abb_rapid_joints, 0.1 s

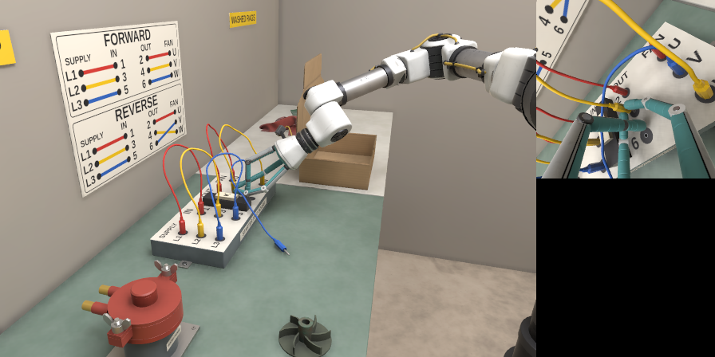R joints 101 70 -112 110 -135 30 50, 672 -269 66, 77 22 -60, -56 -20 -80, 18, tips 0 28 181, 12 -3 197, -6 0 197. Torso joints 288. Base. Camera 313 638 514, 27 -88 -40, -96 -29 0
MoveAbsJ [101.4,70.2,-111.7,110.1,-134.6,30.2,49.5], vmax, fine, tool0;
g_MoveTo 18.0;
Set_thumb [0.0,27.6,180.7];
Set_index [11.9,-3.1,197.3];
Set_middle [-6.2,0.0,197.4];
Set_torso [288.2];
Set_base [0.0,0.0,0.0];

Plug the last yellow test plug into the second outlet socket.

MoveAbsJ [97.9,68.1,-106.7,113.9,-143.3,40.8,62.3], vmax, fine, tool0;
g_MoveTo 14.7;
Set_thumb [0.0,27.7,180.5];
Set_index [0.5,0.2,194.9];
Set_middle [8.9,-11.0,189.4];
